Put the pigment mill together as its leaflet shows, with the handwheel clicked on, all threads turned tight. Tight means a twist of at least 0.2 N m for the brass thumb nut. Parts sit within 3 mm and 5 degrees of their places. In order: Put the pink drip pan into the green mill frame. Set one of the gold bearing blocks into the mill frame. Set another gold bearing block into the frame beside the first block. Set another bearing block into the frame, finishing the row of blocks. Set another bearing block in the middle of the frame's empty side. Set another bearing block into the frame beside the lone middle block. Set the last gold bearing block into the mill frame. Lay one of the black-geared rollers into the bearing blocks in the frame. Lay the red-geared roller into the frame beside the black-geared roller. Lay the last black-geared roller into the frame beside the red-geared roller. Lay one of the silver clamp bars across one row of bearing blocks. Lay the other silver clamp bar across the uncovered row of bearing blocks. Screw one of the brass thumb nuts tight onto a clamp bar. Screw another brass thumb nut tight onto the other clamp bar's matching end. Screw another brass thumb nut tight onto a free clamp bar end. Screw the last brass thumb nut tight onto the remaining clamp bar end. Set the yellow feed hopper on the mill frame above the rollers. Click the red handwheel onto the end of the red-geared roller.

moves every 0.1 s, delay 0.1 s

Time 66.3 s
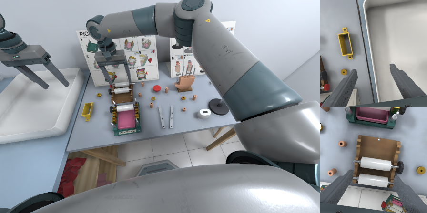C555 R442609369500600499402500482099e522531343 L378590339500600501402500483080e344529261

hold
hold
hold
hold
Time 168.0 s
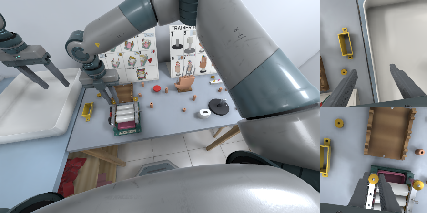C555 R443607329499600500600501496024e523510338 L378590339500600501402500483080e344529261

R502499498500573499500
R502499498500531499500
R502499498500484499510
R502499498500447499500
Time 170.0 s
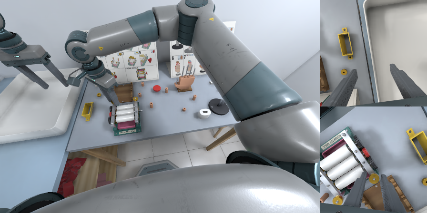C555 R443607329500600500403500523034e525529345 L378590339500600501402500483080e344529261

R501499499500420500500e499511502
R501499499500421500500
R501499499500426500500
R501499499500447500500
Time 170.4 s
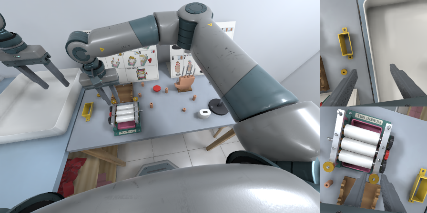C555 R443607329500600500412500452034e526533345 L378590339500600501402500483080e344529261

R502499500500469500500
R501499500
hold
hold
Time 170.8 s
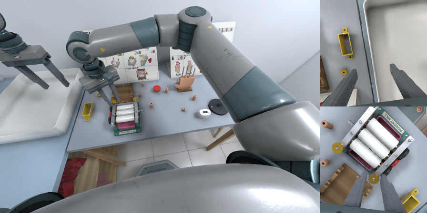C555 R443607329500600500428500430034e526534346 L378590339500600501402500483080e344529261

hold
R501499499500524500466
R501499499500547500500
R501499499500567500500
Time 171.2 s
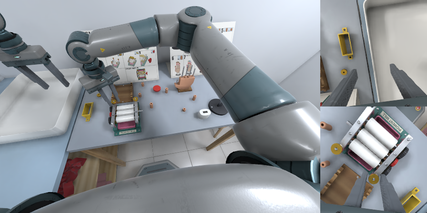C555 R443607329500600500417500444024e526533345 L378590339500600501402500483080e344529261

R502499500500575500500
R502499500500577500500e498488497
R502499500500578500500
R502499500501579500500
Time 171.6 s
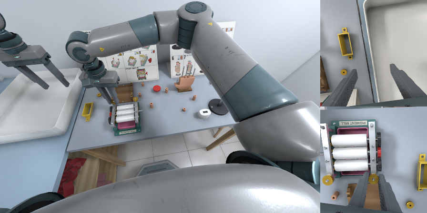C555 R443607329500600500402500521024e526530345 L378590339500600501402500483080e344529261

R502499500501579500500
R503499500501579500500
R503499499500579500500
R503499499500579500500e496484495
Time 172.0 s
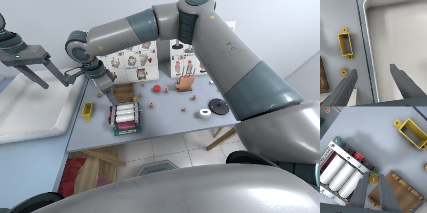C555 R443607329500600500451500587024e525526344 L378590339500600501402500483080e344529261

R503499499500579500500
R503499499500579499500
R503499499500579499500
R503499499500579499500
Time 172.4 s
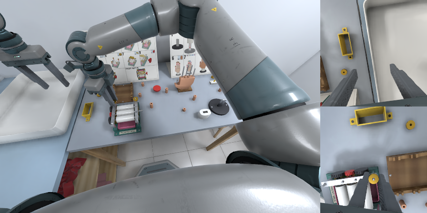C555 R443607329500600500532500595024e525520342 L378590339500600501402500483080e344529261

R502499499500579500500
R502499499500579500500e494480491
R502499499500580500500
R502499499500580500500
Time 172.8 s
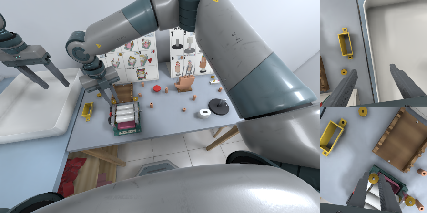C555 R443607328500600499592500540025e523514340 L378590339500600501402500483080e344529261

R502499500500580499500
R502499500500580499500
R502499500500577499500
R502499499500566500500
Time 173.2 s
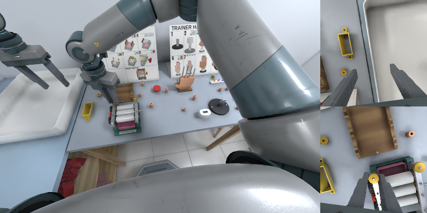C555 R443607329500600499591500458024e522507336 L378590339500600500402500483080e344529261

R502499499500551500500
R502499499500535500500
R502499499500522500500
hold
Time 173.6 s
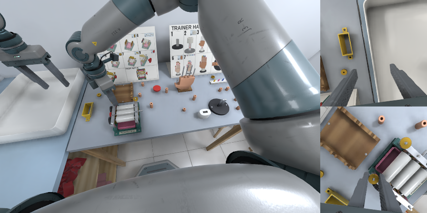C555 R443607329499600500561500421024e520503333 L378590339500600501402500483080e344529261

R502499499500505500500
hold
hold
hold
R502498499500501499512
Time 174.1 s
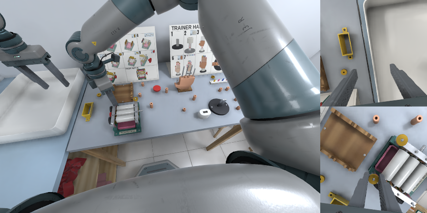C555 R443607329499600500559500419024e520503333 L378590339500600501402500483080e344529261

hold
hold
R502496500 L502499499500499500460
R505487505500499500500 L505502501500492500500
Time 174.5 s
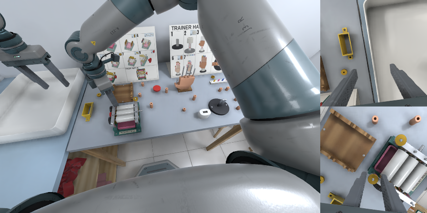C555 R443607329500600500558500419036e519502333 L378590339500600501402500483059e344529261

R511478513500495500500 L509505503500483500500
R521476526500483500500 L515509506500471500500
R531481538500471500505 L520512509500462500500
R539490550500460500500 L523515510500455500500e509499519
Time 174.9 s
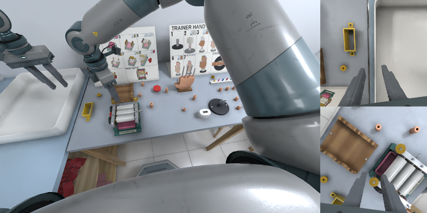C555 R448601335500600500569500427040e527501335 L381593341500600500409500459040e345530264

R544497557500454500500 L525516511500452500500
R548501560500451500500 L525516511500451500500
R550502559500449500500 L525516511500451500500
R554503556501449500500 L525516511500451500500
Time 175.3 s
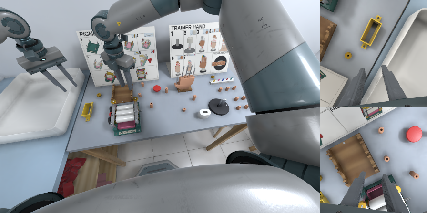C555 R461600353500600499595500470041e542509343 L389598344500600500441500419040e348529269

R558504552501449500500 L525516510500450500500e513500523
R562504547501448500500 L525516510500450500500e513500522
R566504542501448500500e555519507 L526516511501450500500e513500522
R569504537501448500500e557517504 L525516511501450500500e514501522
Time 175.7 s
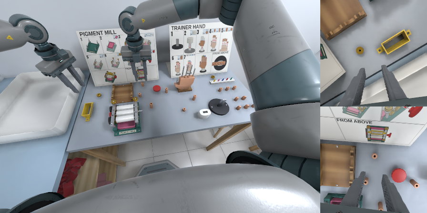C555 R479602369500600500597500524041e559516347 L396603348499600499490499400040e352529276

R572504532501449499500 L525516511501450500500
R574504527500449499500 L525515511500451499500
R575504523500449499500 L524515510500453499500
R577504519500448500500 L521513508500460500500
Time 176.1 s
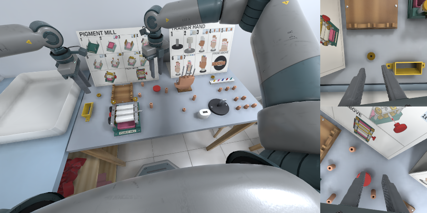C555 R501603379500600500570500571041e578521346 L403609352500600499542500409040e355530282

R577504516500448500500 L517510506501468500500
R578504515500448500500e559514484 L511506504501480500500
R578504514500448499500
R577504513500449499500
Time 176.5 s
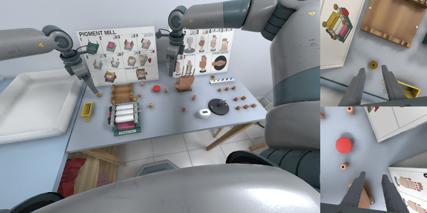C555 R524605384499600500522500598041e598525342 L407611353500600500565500424040e357530285

R577503513500449499500
R577504513500449500500
R577504514500448500500
R577504514500448500500e540513477
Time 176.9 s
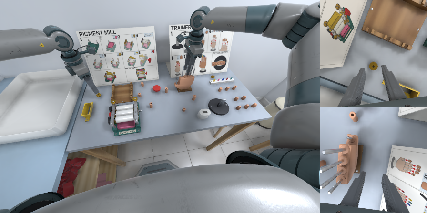C555 R548606389499600500468500595041e614530335 L407612354500600500566500425040e357530285

R577503514501448499500e536510477
R575504513501450499500
R572504512501452499500
R567505511500457499500
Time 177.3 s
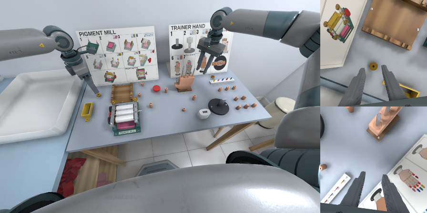C555 R571607393499600500424499564041e625533327 L407611354500600500566500425040e357531285

R561506510500463499500
R552509509500474499500
R542511507
R528509504
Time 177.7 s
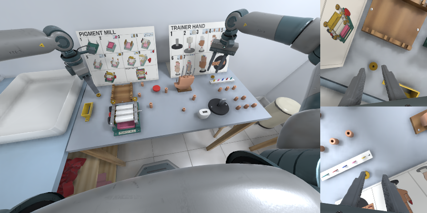C555 R588610397499600500407499536041e631537323 L407611354500600500566500425040e357531285

hold
hold
hold
hold
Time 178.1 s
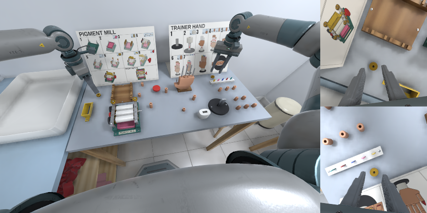C555 R592612397500600500406500535041e632538322 L407611354500600500566500425040e357531285

hold
hold
R499498499 L499499498
R498498499 L498499498
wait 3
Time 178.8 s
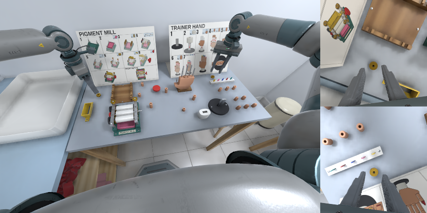C555 R592612397500600500406500535041e632538322 L407611353500600500566500425040e357531285

hold
L500511499500491500500e503503505
L500523499500483500500e503508506
L500531499500478500500e503512507
L499532499500479500500e503513507
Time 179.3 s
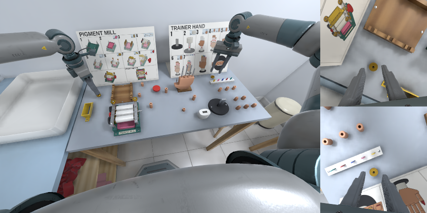C555 R591612397500600500406500535041e632538322 L407617353500600500575500434040e357532286

L499523500500485500500e502510505
L500514499500491500500
hold
L500502499500499500460
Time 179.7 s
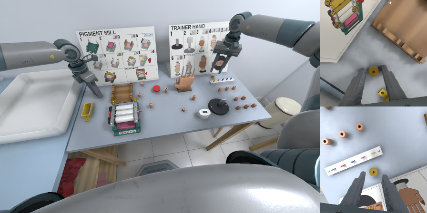C555 R591612397500600500406500535041e632538322 L407623354500600499583500444040e358535287

hold
hold
hold
L499497499
L499484499
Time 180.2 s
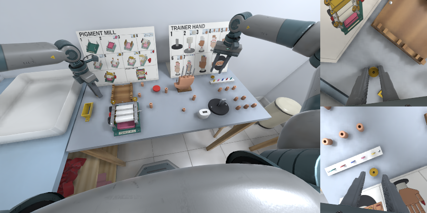C555 R591612397500600500406500535041e632538322 L407623354500600499583500444024e358535287

L500468498500499500500
L505452495500498500500
L513444489500495500500
L526448480500484500500
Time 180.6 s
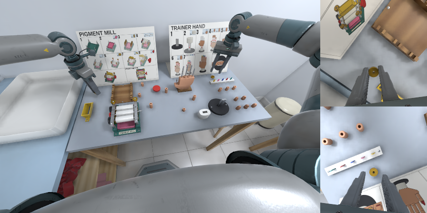C555 R592612397500600500406500535041e632538322 L408612353500600500584500446024e357529285

L539458469500473500500e507472499
L551471459500462500500e511472503
L560481452499456500500e515474508
L565489448499452499500e520476513
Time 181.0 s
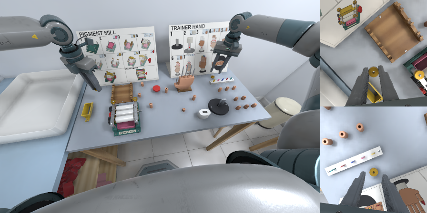C555 R591612397500600500406500535041e632538322 L422601343499600501597501477024e360521285

L567493447499451499500e525475517
L568495446499450499500e530473520
L568495446499450499500
L568495446499450499500
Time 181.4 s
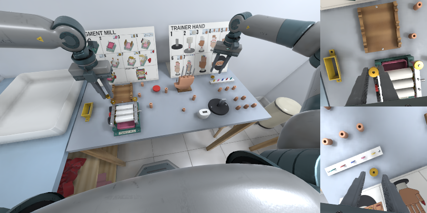C555 R591612397500600500406500535041e632538322 L443599327500600500596500529024e368512291

L568496446499450499500
L564497448499453499500
L559499452499457499500e557469524
L549504460499468499500e552477522
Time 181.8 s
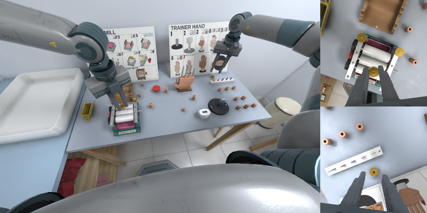C555 R591612397500600500406500535041e632538322 L463598312500600500569500572024e384502299

L537512469500480499500
L524514479
L513511488
hold
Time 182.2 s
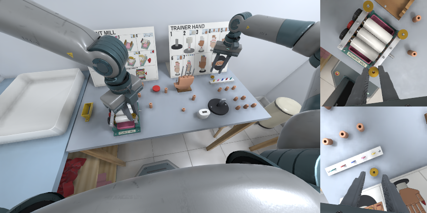C555 R591612397500600500406500535041e631538322 L472601304500600500556500583024e395498304

hold
hold
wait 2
L499501499
L499503499499500500500
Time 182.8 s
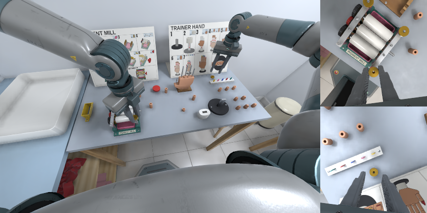C555 R591612397500600500406500535041e631538322 L473602304500600500556500583024e396499305

L499504499
L500505499
L500506499
L500506499
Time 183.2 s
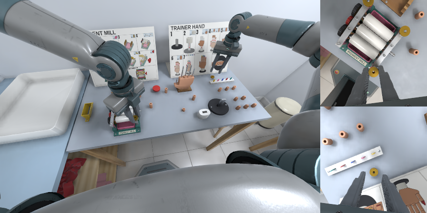C555 R591612397500600500406500535041e631538322 L473603304500600499556500583024e396500305

L499506499
L499506499
L499505499
hold
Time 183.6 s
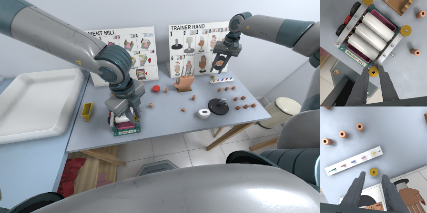C555 R591612397500600500406500535041e631538322 L473605304500600499556500583024e396502306

hold
hold
L500500499501524500500
L500500499501548500500
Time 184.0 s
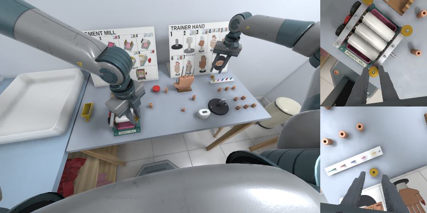C555 R591612397500600500406500535041e632538322 L473606304500600499556501583024e396502307

L500500499501568500500e495515505
L500500499501576500500
L500500499501579499500
L500500499501580499500e492517504
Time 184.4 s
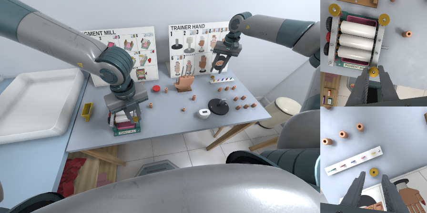C555 R591612397500600500406500535041e632538322 L473606304499600500595501530024e395506308

L500500499500580499500
L500500499500580499500
L500500499500580499500e493519504
L500500499500580499500
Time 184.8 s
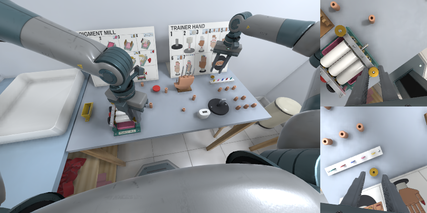C555 R591612397500600500406500535041e632538322 L473606304500600500585500448024e393511310

L500500499500580499500
L500500499500580499500e494516503
L500500499500580499500
L500500499500580500500
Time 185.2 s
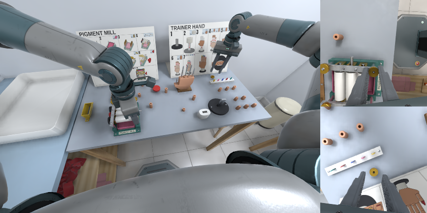C555 R591612397500600500406500535041e632538322 L473606304500600500516500401024e391516311

L500500499500580500500
L500500499500580500500e497516504
L500500499500580500500
L500500499500580500500
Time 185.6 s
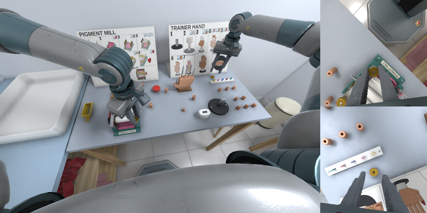C555 R591612397500600500406500535041e632538322 L473606304500600500436500423024e391521312

L500500499500580500500e498514503
L500500499500580500500
L500500499500580500500
L500500499500580500500e499514503
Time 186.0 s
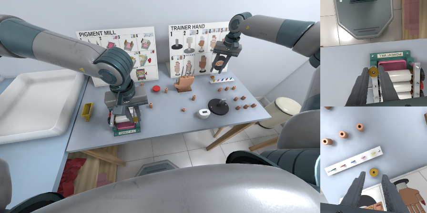C555 R591612397500600500406500535041e632538322 L473606304500600500400500498024e390525313

L500500499500580500500
L500500499500580500500e498511502
L500500499500577500500
L500500499500542500500
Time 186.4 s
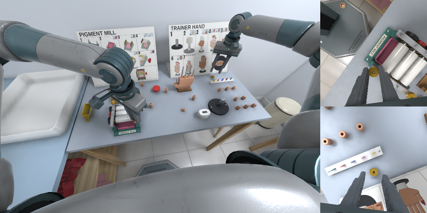C555 R591612397500600500406500535041e632538322 L473606304500600500433500574024e390529313

L500500499500495500510
L500500499500455500500e500494499
L499500499500432500500
L499499499500424500500
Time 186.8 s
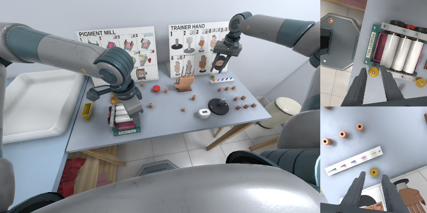C555 R591612397500600500406500535041e632538322 L473606304500600500432500574034e390528313

L499499499500421500500e500488497
L499499499500421500500
L499499499500420500500
L499499498500420500500e500488497
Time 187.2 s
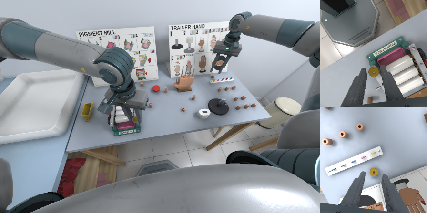C555 R591612397500600500406500535041e632538322 L473606304500600500400500499034e390524312

L500499498500420500500
L499499498500420500500e501485496
L500500499500420500500
L499499499500420500500
